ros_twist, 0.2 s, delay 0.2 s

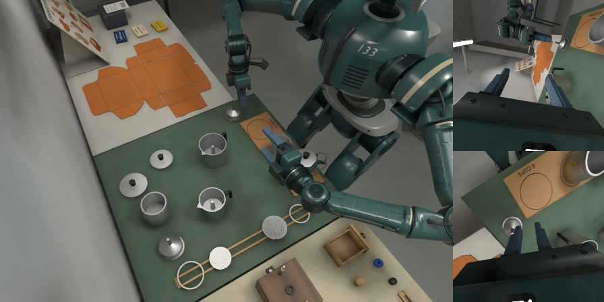R 322 -196 894, -1 22 -98, 28 94 21, 27. L 403 62 998, -1 -100 -9, 3 9 -100, 76. Base. Camera 750 447 1674, -28 -50 -82, -87 49 0

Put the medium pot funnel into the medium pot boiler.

right_twist: {linear: {x: 0.008, y: -0.050, z: -0.038}, angular: {x: -0.26, y: -0.01, z: 0.33}}
right_gripper: {position: 0.026}
left_twist: {linear: {x: 0.002, y: -0.003, z: -0.002}, angular: {x: -0.01, y: 0.01, z: -0.03}}
left_gripper: {position: 0.076}
cmd_vel: {linear: {x: 0.000, y: 0.000}, angular: {z: 0.00}}
